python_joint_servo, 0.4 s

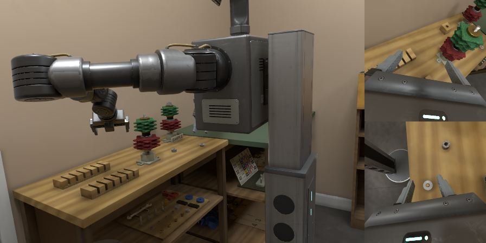R joints 99 70 -120 113 -47 22 -139, 412 -338 86, -4 58 -82, 100 7 0, 57. L joints 93 53 -104 129 -30 -26 -76, 530 155 189, 55 -57 -62, -72 -69 0, 110. Torso joints 720. Base. Camera -313 910 418, 55 -82 -19, -84 -55 -6
right.servo_j([1.727, 1.223, -2.091, 1.973, -0.818, 0.392, -2.428])
right.gripper.move(0.057)
left.servo_j([1.621, 0.930, -1.809, 2.249, -0.523, -0.455, -1.327])
left.gripper.move(0.110)
torso.move(0.720)
base.move(0.000, 0.000, 0.000)

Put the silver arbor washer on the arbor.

right.servo_j([1.696, 1.208, -2.133, 1.942, -0.766, 0.377, -2.460])
left.servo_j([1.621, 0.929, -1.810, 2.250, -0.523, -0.456, -1.326])
